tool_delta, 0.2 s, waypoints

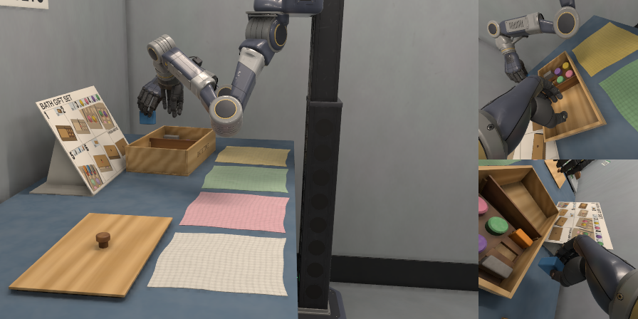R -336 324 1901, -36 93 -1, -16 -7 -99, 19, tips 15 29 124, 21 62 125, 4 63 125, -12 62 121, -28 59 109. L -202 273 1626, 0 100 0, -10 0 -100, 29, tips 15 -25 125, 21 -68 125, 4 -69 125, -12 -69 122, -28 -72 110. Base. Camera 475, 0 26 97, 100 -2 0

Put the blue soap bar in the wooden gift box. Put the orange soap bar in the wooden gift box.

R535503489497502502485t500519494i499486495m500496498r500497499l500500500 L500500500500500500499t500500500i500500500m500500500l500500500
